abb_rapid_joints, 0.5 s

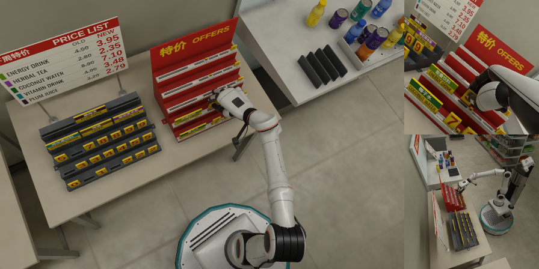R joints 38 -5 116 56 44 -97, 604 -216 130, 39 2 -92, 92 5 39, 0, tips 26 76 170, 31 97 182, 5 91 183, -13 47 95, -28 47 89. Torso joints 262. Base. Camera 223 278 1353, 24 -28 -93, -58 -81 9
MoveAbsJ [37.7,-4.9,115.7,56.0,43.8,-96.9], vmax, fine, tool0;
g_MoveTo 0.0;
Set_thumb [25.7,76.2,170.0];
Set_index [31.1,97.4,182.1];
Set_middle [4.9,91.2,183.0];
Set_ring [-12.7,46.8,95.4];
Set_little [-28.1,47.5,89.2];
Set_torso [262.0];
Set_base [0.0,0.0,0.0];

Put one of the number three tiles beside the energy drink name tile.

MoveAbsJ [36.8,-3.1,112.2,47.5,45.4,-88.9], vmax, fine, tool0;
Set_thumb [23.8,82.3,167.2];
Set_index [31.1,90.3,180.6];
Set_middle [5.8,84.3,180.2];
Set_ring [-13.5,46.4,95.4];
Set_little [-26.6,47.8,89.1];
Set_base [-0.1,-0.2,0.0];
